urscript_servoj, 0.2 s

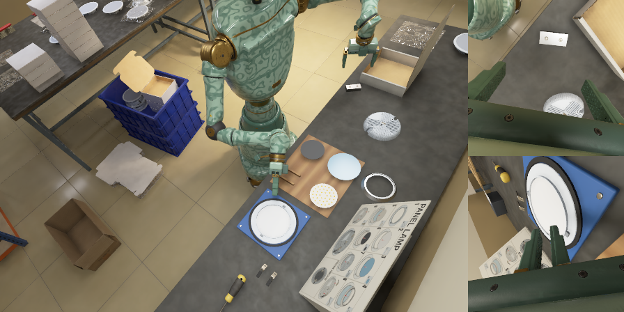R joints 26 34 -29 101 17 -108 22, 539 -409 78, 52 -66 -54, -34 42 -84, 13. L joints 80 64 -74 124 123 -116 48, 394 280 183, 1 0 -100, 76 65 1, 110. Torso joints 347. Base. Camera 897 -717 1087, -50 25 -83, 65 75 -17
servoj([0.4507, 0.5883, -0.5116, 1.7548, 0.2988, -1.8884, 0.3754]) # right
rq_move(224) # right
servoj([1.3997, 1.1195, -1.2919, 2.1653, 2.1488, -2.0285, 0.8317]) # left
rq_move(0) # left
set_torso([0.347])
set_base([0.000, 0.000, 0.0000])

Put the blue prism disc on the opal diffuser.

servoj([0.4448, 0.5930, -0.5290, 1.8131, 0.3089, -1.8863, 0.3404]) # right
